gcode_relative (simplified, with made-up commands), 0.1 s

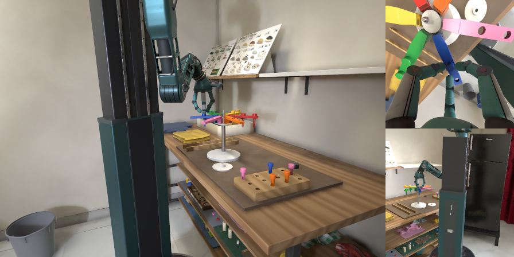R -53 366 251, 2 1 -100, -32 -95 -2, 24, tips 0 -19 151, 18 11 151, -18 10 151. Base. Camera 649 -476 401, -66 72 -21, 74 67 -3

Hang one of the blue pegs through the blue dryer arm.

G91 G1 X14.3 Y-12.1 Z4.2 A-0.2 B1.5 C-6.3 S28.2
M100 (thumb) 0.0 -2.1 0.5
M100 (index) 1.7 1.1 0.5
M100 (middle) -1.3 1.0 1.5
